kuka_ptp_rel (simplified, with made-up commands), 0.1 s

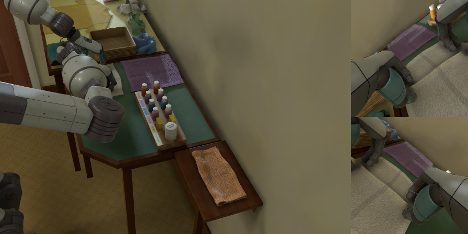R joints 85 6 -98 103 26 -87 93, 548 252 28, -2 0 -100, 99 16 -2, 28, tips 21 34 153, 30 82 154, 6 82 154. L joints 36 83 -46 118 39 -38 49, 551 433 29, -1 0 -100, -99 12 1, 28, tips 21 -33 153, 30 -82 154, 6 -82 155. Torso joints 490. Base. Camera 379 -1128 1134, 26 68 -68, 94 -33 3

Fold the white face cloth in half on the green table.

R: PTP_REL {A1 -0.11, A2 -0.03, A3 -0.06, A4 -0.03, A5 -0.11, A6 0.01, A7 0.05}
R: GRIP(28.1)
L: PTP_REL {A1 -0.09, A2 -0.06, A3 -0.03, A4 -0.03, A5 -0.18, A6 0.04, A7 0.10}
L: GRIP(27.2)
L: SET_thumb({thumb_x -0.1, thumb_y -1.0, thumb_z -0.3})
